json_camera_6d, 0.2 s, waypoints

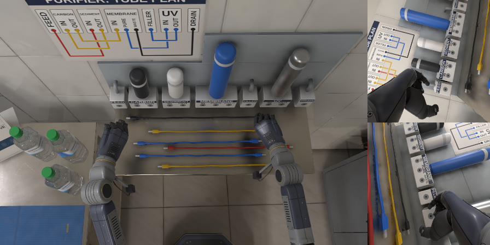R 292 -2 1179, 24 -42 88, -64 -75 -18, 30, tips 15 15 124, 15 78 125, 7 44 75, -10 40 66, -21 39 60. L -228 27 1078, -31 -41 86, -58 80 17, 35, tips 15 -12 124, 15 -81 125, 6 -44 75, -10 -40 67, -21 -39 60. Base. Camera 1212, 0 -32 -95
{"right": {"position": [0.292, -0.002, 1.179], "rotation": [-0.734, 0.515, 0.443, -0.636, -0.750, -0.182], "gripper": 0.030, "thumb": [0.015, 0.015, 0.124], "index": [0.015, 0.078, 0.125], "middle": [0.007, 0.044, 0.075], "ring": [-0.010, 0.040, 0.066], "little": [-0.021, 0.039, 0.060]}, "left": {"position": [-0.228, 0.027, 1.078], "rotation": [0.754, 0.445, 0.483, -0.579, 0.798, 0.169], "gripper": 0.035, "thumb": [0.015, -0.012, 0.124], "index": [0.015, -0.081, 0.125], "middle": [0.006, -0.044, 0.075], "ring": [-0.010, -0.040, 0.067], "little": [-0.021, -0.039, 0.060]}, "base": [0.000, 0.000, 0.000]}

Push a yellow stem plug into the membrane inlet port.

{"right": {"position": [0.299, 0.000, 1.194], "rotation": [-0.748, 0.446, 0.492, -0.562, -0.820, -0.111], "gripper": 0.030, "thumb": [0.015, 0.015, 0.124], "index": [0.015, 0.078, 0.125], "middle": [0.007, 0.043, 0.074], "ring": [-0.010, 0.040, 0.066], "little": [-0.021, 0.039, 0.060]}, "left": {"position": [-0.228, 0.011, 1.126], "rotation": [0.728, 0.425, 0.539, -0.574, 0.807, 0.139], "gripper": 0.035, "thumb": [0.015, -0.013, 0.124], "index": [0.015, -0.081, 0.126], "middle": [0.006, -0.043, 0.074], "ring": [-0.010, -0.040, 0.066], "little": [-0.021, -0.039, 0.059]}, "base": [0.000, 0.000, 0.000]}
